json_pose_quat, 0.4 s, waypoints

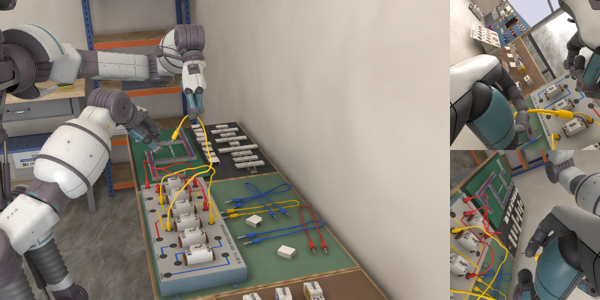R 485 58 323, 51 34 -79, -39 91 14, 12, tips 24 35 133, 26 80 135, 8 54 93. L 564 142 379, 1 -3 -100, -46 88 -3, 0, tips 25 -49 133, 28 -63 134, 9 -56 78. Base. Camera 1005 -1167 843, -24 89 -38, 97 24 -4
{"right": {"position": [0.485, 0.058, 0.323], "rotation": [0.297, -0.167, 0.931, 0.129], "gripper": 0.012, "thumb": [0.024, 0.035, 0.133], "index": [0.026, 0.080, 0.135], "middle": [0.008, 0.054, 0.093]}, "left": {"position": [0.564, 0.142, 0.379], "rotation": [0.001, 0.239, -0.971, 0.014], "gripper": 0.000, "thumb": [0.025, -0.049, 0.133], "index": [0.028, -0.063, 0.134], "middle": [0.009, -0.056, 0.078]}, "base": [0.000, 0.000, 0.000]}

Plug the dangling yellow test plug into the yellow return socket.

{"right": {"position": [0.517, 0.104, 0.363], "rotation": [0.273, -0.167, 0.939, 0.125], "middle": [0.008, 0.054, 0.092]}, "left": {"position": [0.565, 0.142, 0.378], "rotation": [-0.002, 0.238, -0.971, 0.015], "thumb": [0.028, -0.071, 0.120], "index": [0.033, -0.044, 0.120], "middle": [0.009, -0.056, 0.079]}}
